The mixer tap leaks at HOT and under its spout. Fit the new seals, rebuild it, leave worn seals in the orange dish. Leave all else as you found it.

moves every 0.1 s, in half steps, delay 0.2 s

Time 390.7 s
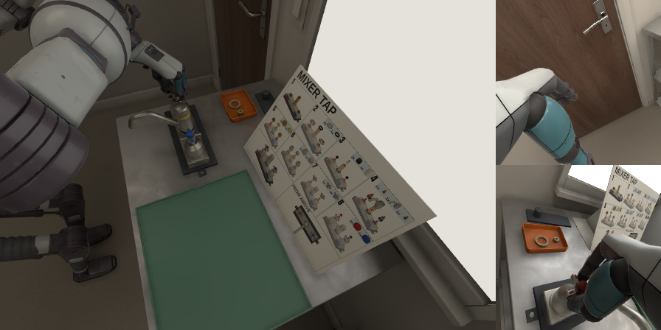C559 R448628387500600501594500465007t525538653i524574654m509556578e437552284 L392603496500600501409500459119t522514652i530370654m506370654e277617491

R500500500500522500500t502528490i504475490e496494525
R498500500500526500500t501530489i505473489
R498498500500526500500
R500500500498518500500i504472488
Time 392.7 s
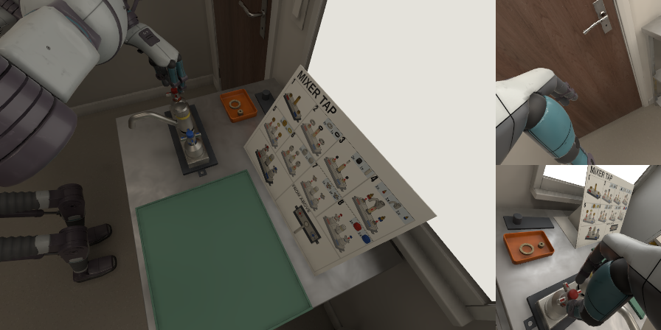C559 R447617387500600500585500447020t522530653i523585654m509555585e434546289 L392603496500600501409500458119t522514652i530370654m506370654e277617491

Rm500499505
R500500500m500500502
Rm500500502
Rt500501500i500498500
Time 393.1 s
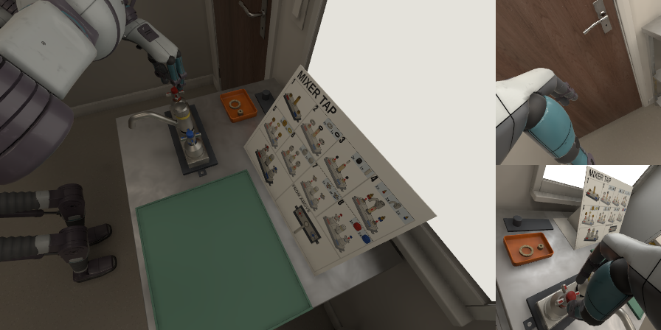C559 R448616387500600500585500447018t521531653i523585655m509554592e434546289 L392603496500600501409500459119t522514652i530370654m506370654e277617491

R500502500t500504500i500495500
R500506500
Rt500504500i501495500
Rt500503500i501495500
Rt500503500i501495500
Rt500503500i500495500
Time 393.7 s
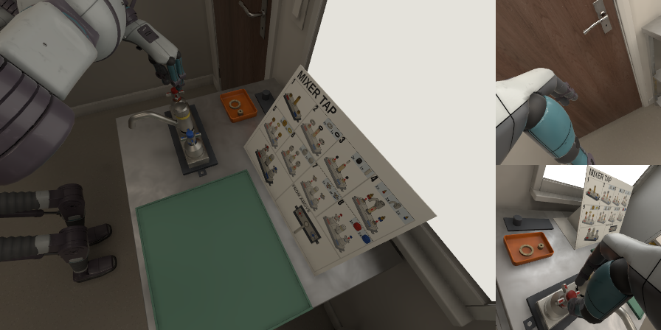C559 R448616387500600500585500447011t521535653i523580655m509554593e434546289 L392603496500600501409500459119t522514652i530370654m506370654e277617491

Rt500503500i500495500
Rt500504500i501495500
Rt500504500i501495500
Rt500504500i501495500
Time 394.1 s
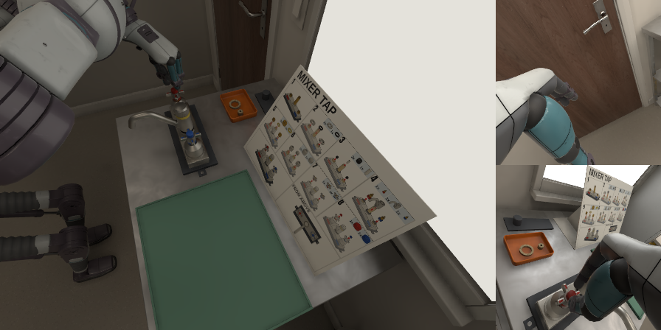C559 R447616387500600500585500447005t522539653i524573655m509554593e434546289 L392603496500600501409500459119t522514652i530370654m506370654e277617491

Rt499504500i500495500
Rt499504500i500496500
Rt500504500
Rt500504500
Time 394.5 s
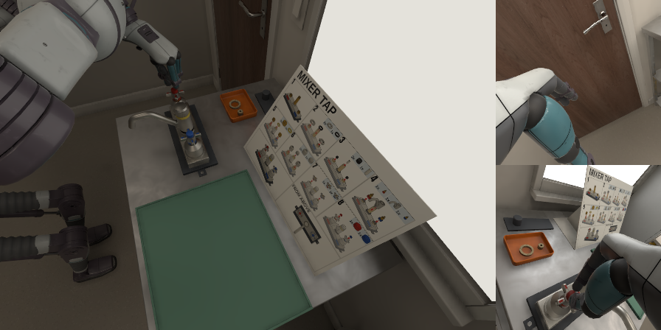C559 R447616387500600500585500447000t521544653i525567655m509554593e434546289 L392603496500600501409500459119t522514652i530370654m506370654e277617491

Rt500504500
Rt500504500
R500502500t501503499i501495499
R502504498t501505498i501493498m500499496
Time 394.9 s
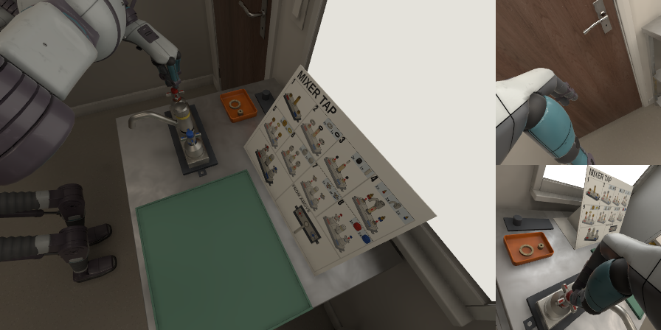C559 R447616387500600500585500447000t521548653i525566655m509554593e434546289 L392603496500600501409500459119t522514652i530370654m506370654e277617491

R502508498t501503499i501495499
R502510498t500503499m500499496
R500510500m500500497
R500510500t500503499i500499500m500501498
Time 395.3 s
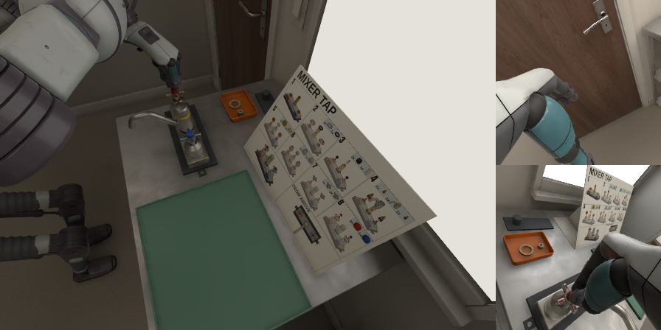C559 R448618387500600500585500447000t521548653i525564655m509553589e435547289 L392603496500600501409500459119t522514652i530370654m506370654e277617491

R500510500t501507498i501495498m500501500
R500514500t503523492i504479491m500501500
R500516500t505536484i507465482m500500497
R500520500m500500496
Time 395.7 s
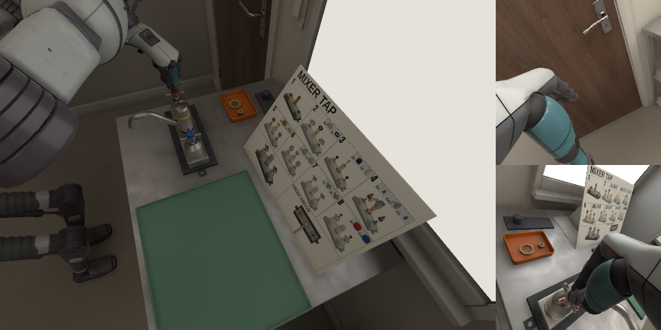C559 R448618387500600500585500447000t521548653i525564655m509554588e435548289 L392603496500600501409500459119t522514652i530370654m506370654e277617491

R500524500m500500496
R500528500i507464481m500500496
Rm500500496
Rm500501497
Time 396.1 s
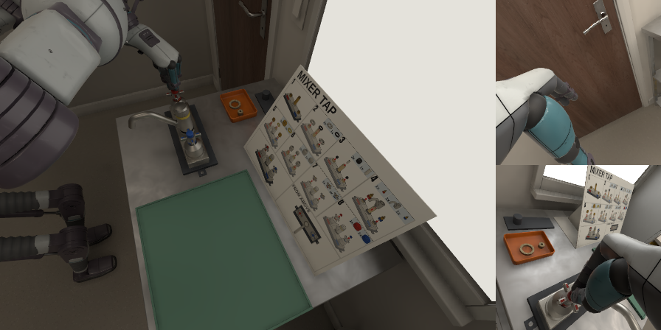C559 R448619387501600501585500447000t520551653i525563655m509554583e435548289 L392603496500600501409500459119t522514652i530370654m506370654e277617491

Rm500501498
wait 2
R502512500t505532485i507465482
R500498500498498502500t503519492i503482492m500500503e496490499
R500490500498490500500t501494499i499506499m500500507
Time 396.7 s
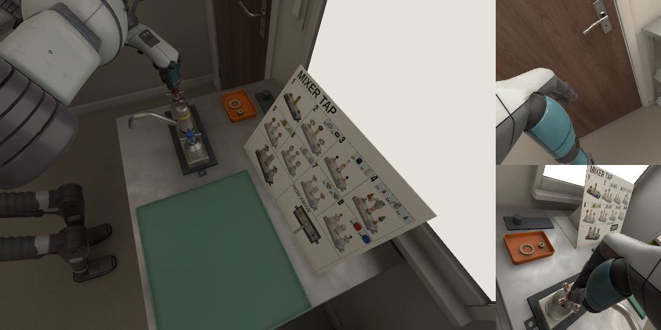C559 R448619387501600501585500447000t521550653i526563655m509555579e435548289 L392603495500600501409500459119t522514652i530370654m506370654e277617491

R496486501498482500500t501479501i497522501m500497511
R496488501500484500500t501479501i497523501m500499510
R498492500i498518501m500500503
Rt500495500m500501502
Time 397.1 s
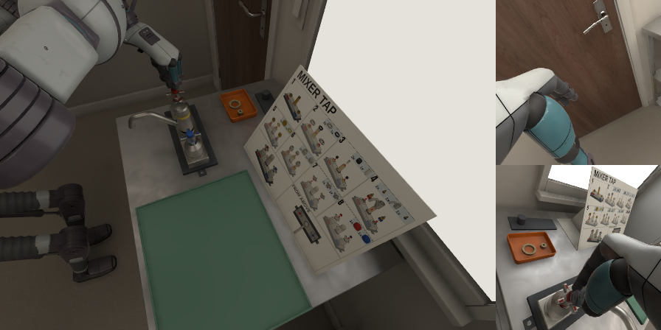C559 R447617387500600500589500454006t521538653i524575655m509553589e434546287 L392603496500600501409500459119t522514652i530370654m506370654e277617491

Rm500501502
hold
R500500500
R500502500
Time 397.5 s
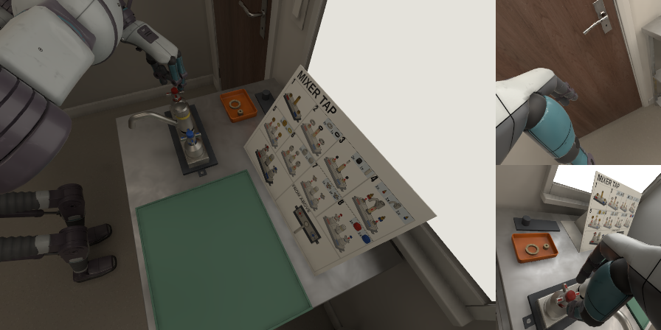C559 R447616387500600500590500456021t521529653i523587655m509554592e434546286 L392603496500600501409500459119t522514652i530370654m506370654e277617491

R500506500
R500510500
R500514500
R500520500
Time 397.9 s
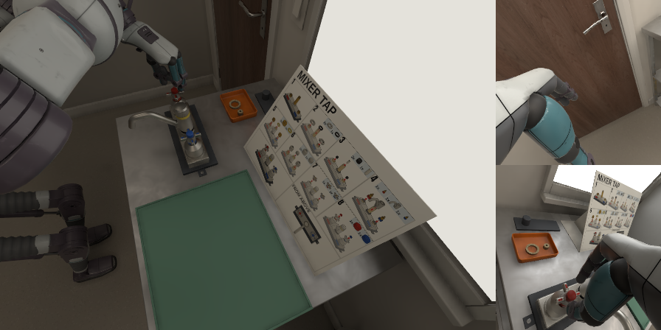C559 R447617387500600500590500456022t521529653i523587655m509555593e435547286 L392603496500600501409500459119t522514652i530370654m506370654e277617491

R500526500
R500528500
R500526500
R500520500
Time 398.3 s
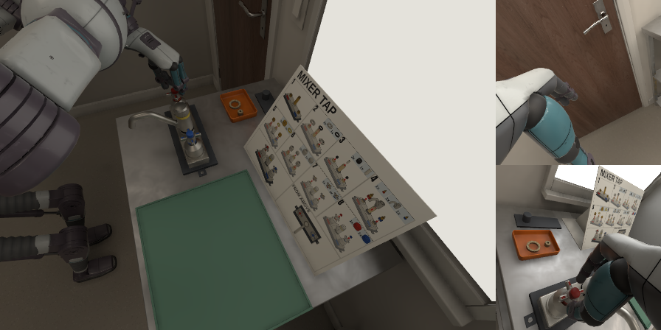C559 R447621387500600500590500456022t521529653i523587655m509555593e435549287 L392603496500600501409500458119t522514652i530370654m506370654e277617491

R500514500
hold
hold
hold
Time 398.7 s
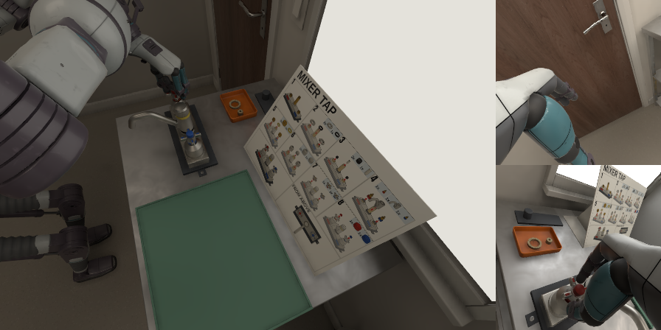C559 R447625387500600500590500456022t521529653i523587655m509555593e436551287 L392603496500600501409500459119t522514652i530370654m506370654e277617491

Rt500502500i500497500
Rt500506500i500493500
Rt500509500i501490500
Rt500511500i501493500
Rt500499500i501493500
Rt500503498i501494498m500500499
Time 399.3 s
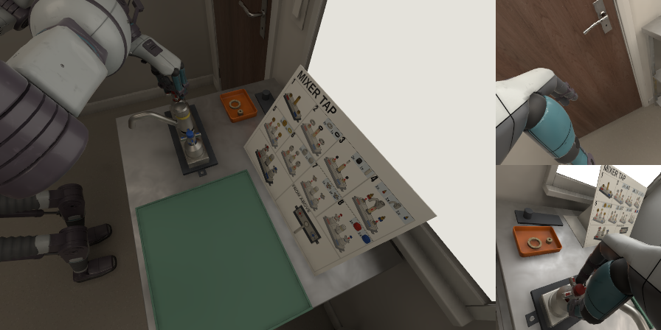C559 R447625387500600500590500456012t522535654i523579655m509555593e436551287 L392603496500600501409500458119t522514652i530370654m506370654e277617491

R502502500t500510497i502487496m500500496
Rt501518495i503483494e496492503
Rt501519495i503482494m500500496
Rt501520494i503482493m500500496
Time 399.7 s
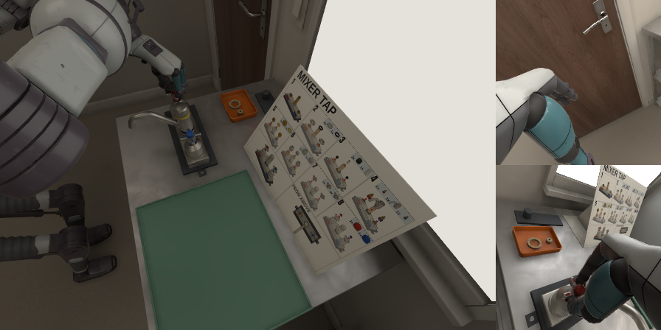C559 R448625387500600500590500455010t522535653i524576655m509555591e436551287 L392603496500600501409500459119t522514652i530370654m506370654e277617491

Rt501520494i504480493m500500496
Rm500500496
Ri503480493m500500496
hold
